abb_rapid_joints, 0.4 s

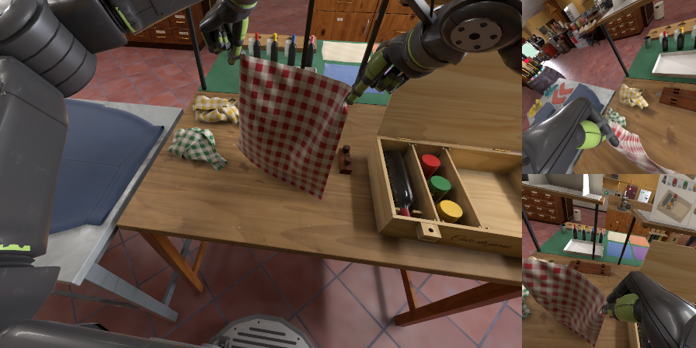R joints 103 44 -77 112 71 -83 94, 506 -106 296, 11 41 -91, 96 -29 -2, 0, tips 13 43 125, 17 52 126, 6 45 63, -10 43 56, -22 42 51. L joints 109 18 -87 73 68 -109 102, 589 132 305, 6 -8 -100, -59 -81 3, 0, tips 10 -59 117, 22 -25 112, 6 -48 63, -10 -43 56, -22 -42 51. Torso joints 365. Base. Head 8 50. Camera 100 9 529, 63 9 -77, 14 -99 0
T_ROB_R: MoveAbsJ [102.7,43.9,-76.5,112.4,71.5,-83.3,94.4], vmax, fine, tool0;
T_ROB_R: g_MoveTo 0.0;
T_ROB_R: Set_thumb [13.1,43.2,125.2];
T_ROB_R: Set_index [16.7,51.6,125.7];
T_ROB_R: Set_middle [6.5,44.8,62.9];
T_ROB_R: Set_ring [-10.1,43.3,55.8];
T_ROB_R: Set_little [-21.9,41.7,51.0];
T_ROB_L: MoveAbsJ [109.3,18.2,-86.6,72.7,67.8,-109.1,101.6], vmax, fine, tool0;
T_ROB_L: g_MoveTo 0.0;
T_ROB_L: Set_thumb [10.1,-59.1,117.0];
T_ROB_L: Set_index [21.8,-24.8,112.1];
T_ROB_L: Set_middle [6.2,-48.0,63.4];
T_ROB_L: Set_ring [-10.0,-43.2,55.8];
T_ROB_L: Set_little [-21.9,-42.2,51.2];
Set_torso [364.6];
Set_base [0.0,0.0,0.0];
Set_head [8.1,50.0];

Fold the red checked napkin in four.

T_ROB_R: MoveAbsJ [103.3,43.7,-76.6,112.2,71.1,-84.2,95.0], vmax, fine, tool0;
T_ROB_R: Set_thumb [20.0,81.4,106.0];
T_ROB_R: Set_index [24.4,14.9,104.0];
T_ROB_R: Set_middle [6.5,44.5,62.6];
T_ROB_R: Set_ring [-10.2,43.5,55.6];
T_ROB_R: Set_little [-21.6,41.7,51.0];
T_ROB_L: MoveAbsJ [110.3,16.3,-88.4,69.8,67.9,-108.9,101.6], vmax, fine, tool0;
T_ROB_L: Set_thumb [17.7,-74.5,108.7];
T_ROB_L: Set_index [22.8,-20.0,108.2];
T_ROB_L: Set_middle [6.2,-44.8,62.8];
T_ROB_L: Set_ring [-10.2,-43.4,55.6];
T_ROB_L: Set_little [-21.5,-42.2,51.2];
